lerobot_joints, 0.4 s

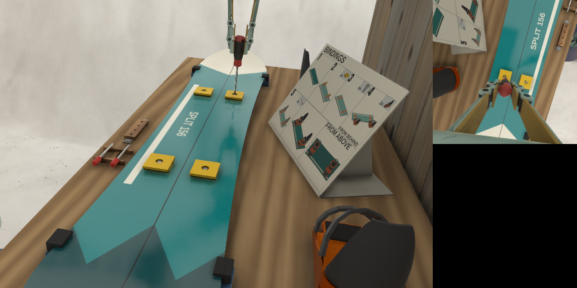R joints 54 41 73 -3 67 122, 546 -740 180, -5 0 -100, -8 100 0, 32. Torso joints 20. Base. Camera -765 -834 483, 88 10 -46, 14 -99 7
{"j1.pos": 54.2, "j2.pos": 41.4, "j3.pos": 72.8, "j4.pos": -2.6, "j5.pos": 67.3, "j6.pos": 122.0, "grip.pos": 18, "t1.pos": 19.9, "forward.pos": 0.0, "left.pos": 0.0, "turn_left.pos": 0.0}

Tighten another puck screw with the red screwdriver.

{"j1.pos": 54.6, "j2.pos": 42.0, "j3.pos": 71.9, "j4.pos": -1.8, "j5.pos": 68.0, "j6.pos": 149.9, "grip.pos": 13, "t1.pos": 19.9, "forward.pos": 0.0, "left.pos": 0.0, "turn_left.pos": 0.0}
